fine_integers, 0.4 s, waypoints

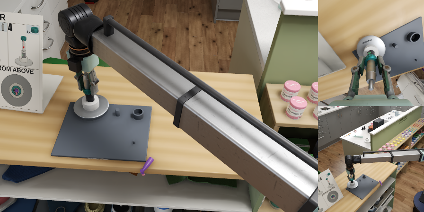R 790 -636 98, 0 0 -100, -91 42 0, 33. Camera 537 109 762, 4 -72 -70, -100 -7 2
78984,-63590,9763,16885,-26469,71,3325

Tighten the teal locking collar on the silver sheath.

79005,-63592,9583,229,-31379,36,2827
